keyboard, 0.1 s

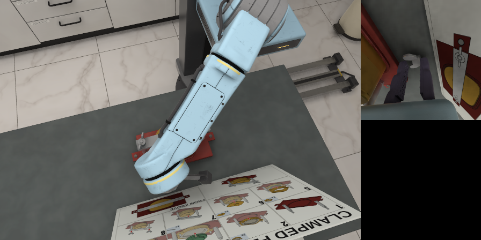R -27 684 117, 0 100 1, 23 1 -97, 22. Camera 708, 1 92 39, 100 -1 0

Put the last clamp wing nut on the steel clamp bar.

> x12
